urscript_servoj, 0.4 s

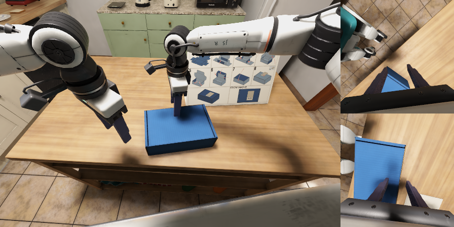R joints 98 21 -106 84 -80 78 -29, 502 -86 943, 0 0 -100, 100 0 0, 62. L joints 95 36 -86 118 97 -94 37, 374 114 1012, 0 0 -100, 71 71 0, 70. Torso joints 398. Base. Head -9 52. Camera 144 -11 1360, 61 -9 -78, -15 -99 0
servoj([1.7186, 0.3665, -1.8497, 1.4677, -1.4022, 1.3652, -0.5032]) # right
rq_move(131) # right
servoj([1.6651, 0.6307, -1.5085, 2.0528, 1.6895, -1.6390, 0.6428]) # left
rq_move(116) # left
set_torso([0.398])
set_base([0.000, 0.000, 0.0000])
set_head([-0.1507, 0.9022])

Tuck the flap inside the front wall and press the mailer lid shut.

servoj([1.7581, 0.3755, -1.8232, 1.4770, -1.3780, 1.4060, -0.5033]) # right
servoj([1.6661, 0.6317, -1.5077, 2.0563, 1.6905, -1.6393, 0.6455]) # left
set_base([0.000, 0.000, 0.0003])
set_head([-0.1525, 0.9018])
